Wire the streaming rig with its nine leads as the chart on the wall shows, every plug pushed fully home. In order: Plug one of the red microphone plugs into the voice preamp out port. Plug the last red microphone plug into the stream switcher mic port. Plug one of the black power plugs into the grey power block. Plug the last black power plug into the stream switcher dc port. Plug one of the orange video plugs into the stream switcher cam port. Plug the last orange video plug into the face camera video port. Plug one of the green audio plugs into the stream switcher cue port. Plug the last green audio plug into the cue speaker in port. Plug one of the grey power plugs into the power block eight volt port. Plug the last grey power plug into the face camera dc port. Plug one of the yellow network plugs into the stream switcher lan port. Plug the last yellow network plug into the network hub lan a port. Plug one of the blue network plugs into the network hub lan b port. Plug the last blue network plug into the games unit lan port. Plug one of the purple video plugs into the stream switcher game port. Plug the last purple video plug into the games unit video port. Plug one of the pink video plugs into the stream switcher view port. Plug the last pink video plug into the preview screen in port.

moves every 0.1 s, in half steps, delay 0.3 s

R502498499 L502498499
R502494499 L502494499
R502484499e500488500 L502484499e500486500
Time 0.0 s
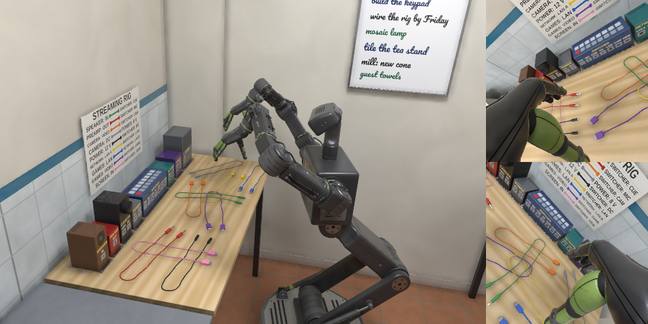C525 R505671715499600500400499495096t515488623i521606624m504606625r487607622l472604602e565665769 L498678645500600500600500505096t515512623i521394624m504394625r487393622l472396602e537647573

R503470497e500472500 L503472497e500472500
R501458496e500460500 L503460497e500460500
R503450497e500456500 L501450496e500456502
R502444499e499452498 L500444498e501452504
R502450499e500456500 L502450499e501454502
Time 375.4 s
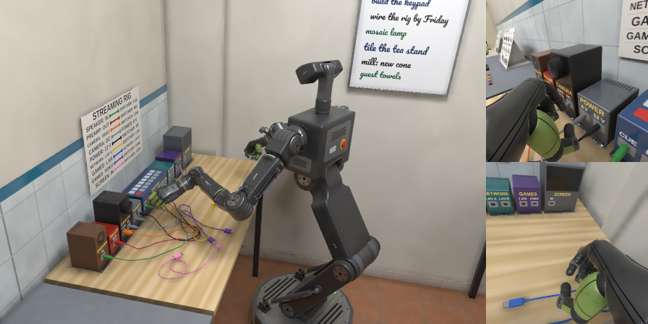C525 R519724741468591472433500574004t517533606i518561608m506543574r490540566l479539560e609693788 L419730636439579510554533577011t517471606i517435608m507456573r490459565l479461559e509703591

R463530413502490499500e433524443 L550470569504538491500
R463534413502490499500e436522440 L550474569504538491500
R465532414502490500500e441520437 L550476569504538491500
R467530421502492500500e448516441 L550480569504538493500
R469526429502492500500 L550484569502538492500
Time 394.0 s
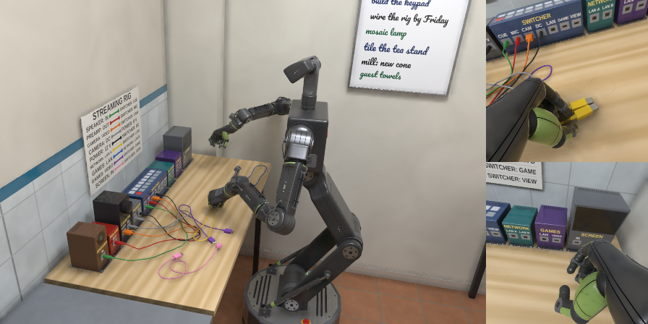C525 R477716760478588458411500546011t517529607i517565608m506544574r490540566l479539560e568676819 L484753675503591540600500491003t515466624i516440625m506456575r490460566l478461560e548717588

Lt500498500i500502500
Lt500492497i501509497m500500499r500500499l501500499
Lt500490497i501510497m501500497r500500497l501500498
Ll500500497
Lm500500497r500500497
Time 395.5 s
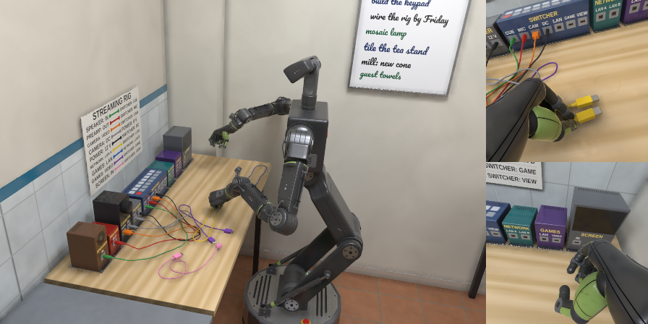C525 R477716760478588458411500546011t517529607i517565608m506544574r490540566l479539560e568676819 L485753671502591541600500496000t516460625i517446626m506456566r490459559l479460553e550716586

L524500483500472500500
L529500488500466500500t501490497
L533498491500464500500
L532498493500462500500m500500501r500500501l501501501
L532500495500462500500e545530545
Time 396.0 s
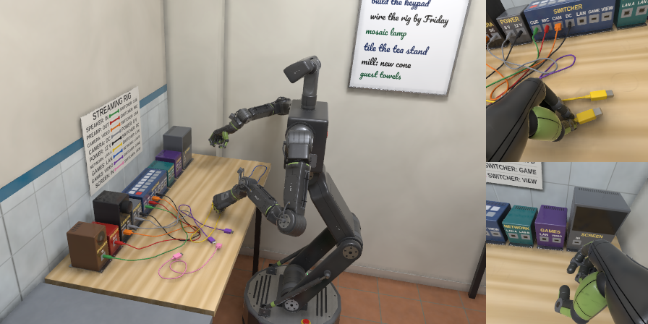C525 R477716760478588458411500546011t517529607i517565608m506544574r490540566l479539560e568676819 L489753666494591541599500516000t515460625i517448626m506456566r490458558l478459553e558717585

L533502501500462500500t501491497i501508497m500500502e541530553
L529502507498462500500t501490497i501509497m500500501
L528500511499462498500t502488496i502511496
L530502513500462498500t502491497i502509497m500500499
L528502513500464500500t502489497i501510497
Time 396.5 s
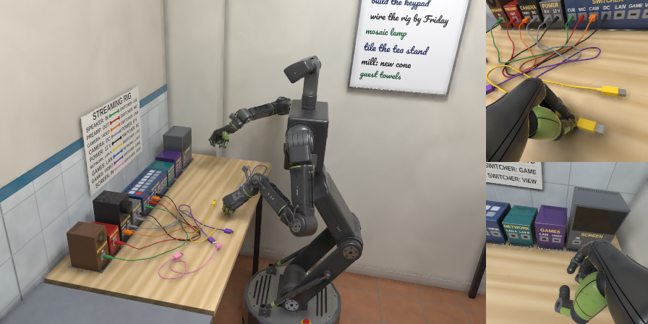C525 R477716760478588458411500546011t517529607i517565608m506544574r490540566l479539560e568676819 L497753665480591536587500549000t514458624i517449625m506456567r490458559l479460554e571725596

L526502512500466500500t502491497i500508497
L522502509500472500500m500500501
L515502506498480500500r499500501e508506535
L509502504499488498500l500500501
L504502501500496498500m500500501
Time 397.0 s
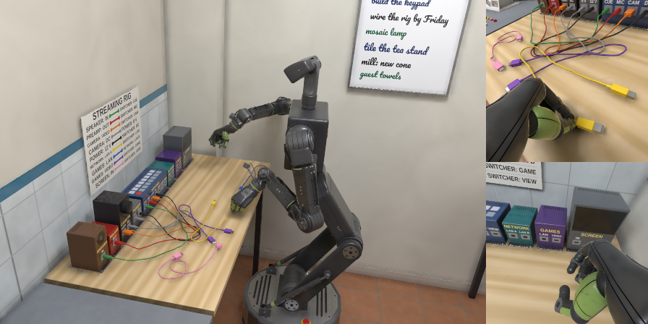C525 R477716760478588458411500546011t517529607i517565608m506544574r490540566l479539560e568676819 L504753668469591528566500575000t513458625i517448626m506456567r490458559l479460554e581731615

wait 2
Lt502494498i501507498m500500501r500500501
Lt502503500i500498500m500500503r500500502l500500502
Lt502513500i499487500m500500505r500501505l501502503
Lt501516500i498482500m500500505
Lt501516500i498482499l501501502
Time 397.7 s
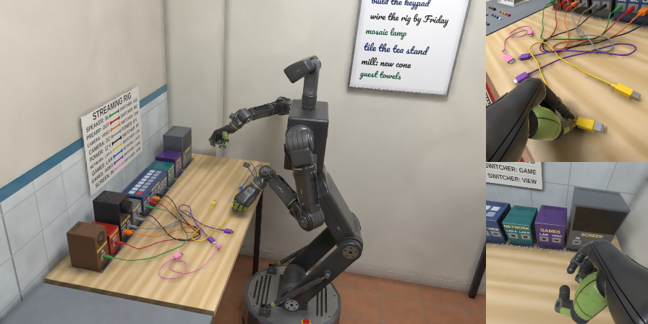C525 R477716760478588458411500546011t517529607i517565608m506544574r490540566l479539560e568676819 L505753668467591525560500580000t513458624i516448626m506456568r490459561l478460555e583732620

L499502498i498485499
Lt500503500i499489500r500500501
R499498498 Li499492500l500500501
L499494498i499495501
L499480498i499497501
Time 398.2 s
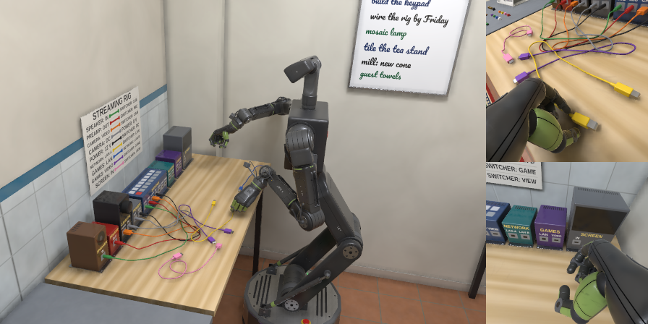C525 R477716760478588458411500546011t517529607i517565608m506544574r490540566l479539560e568676819 L505753669468591525561500579016t515475624i515432624m506456574r490460565l479461559e583732620

L496468499500504500500t500499500i500500501
L492464500501512502500i500504501
L487468501503522503500i501506500
L484474500503530505500
L481478502505534505500e470492452
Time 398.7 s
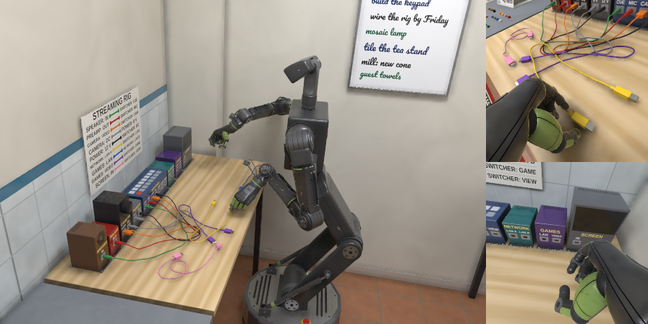C525 R477716760478588458411500546011t517529607i517565608m506544574r490540566l479539560e567676819 L505750669468591525562500579020t515476624i514425625m506456574r490460566l479461560e582733621

L481478504505534503500e467490447
L481478504505534503500i500501500e467486449
L479478503505534503500e465482447
L481480504505534503500
L483480502505532503500
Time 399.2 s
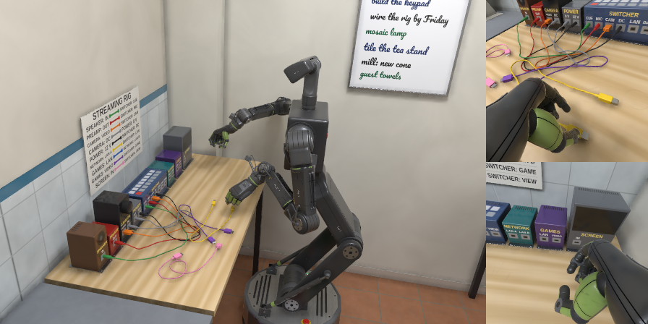C525 R477716760478588458411500546011t517529607i517565608m506544574r490540566l479539560e567676819 L501743670473589536580500560017t515475624i515430625m506456574r490460566l479461560e575731611

L485484501505526503500
L490488500503518503500
L494492501502510500500
hold
hold
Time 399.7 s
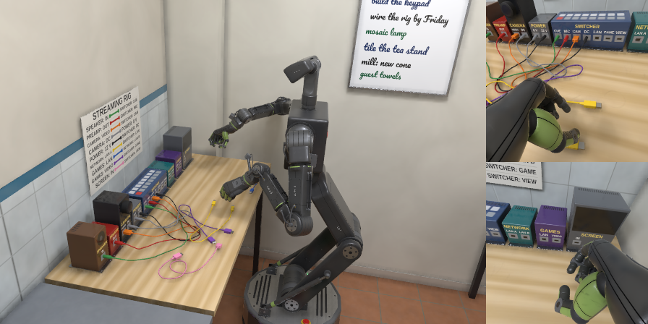C525 R477716760478588458411500546011t517529607i517565608m506544574r490540566l479539560e568676819 L496738672483587546594500534017t515475624i515431625m506456574r490460566l479461560e567726598

hold
hold
L491502502504506501500
L478506505508512502500
L468508505509518504500
